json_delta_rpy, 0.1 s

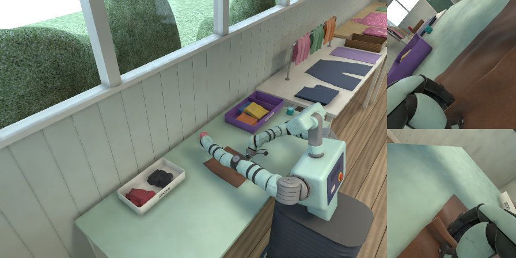R 438 9 12, 0 5 -100, 8 100 5, 14, tips 14 31 101, 18 55 104, 4 60 104. L 651 -9 12, 0 -5 -100, 9 100 -5, 12, tips 14 -32 101, 17 -55 104, 4 -59 103. Base. Camera -154 1128 1267, 53 -60 -59, -77 -64 -5

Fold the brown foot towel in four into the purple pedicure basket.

{"right": {"grip": 0.09, "thumb": {"thumb_x": -0.7, "thumb_y": -3.1, "thumb_z": 1.3}, "index": {"index_x": 0.0, "index_y": 1.1, "index_z": -0.3}}, "left": {"grip": 0.07, "thumb": {"thumb_x": -0.7, "thumb_y": 2.4, "thumb_z": 0.6}, "index": {"index_x": -0.1, "index_y": -1.1, "index_z": 0.8}}}
